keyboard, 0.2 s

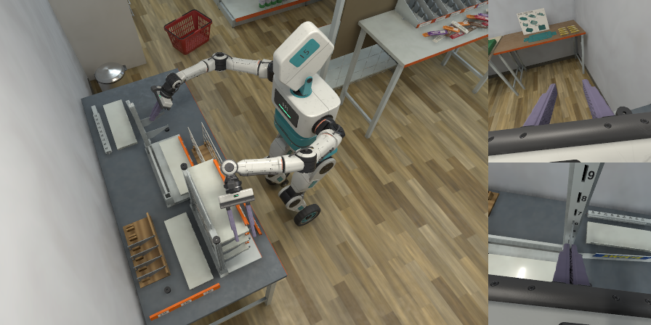R -506 1437 1214, -56 79 -26, -42 0 91, 2. L -6 1227 469, 24 47 -85, -96 0 -27, 54. Base. Camera 1709, -1 84 54, 100 1 0

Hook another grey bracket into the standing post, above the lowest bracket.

R> f4 x2
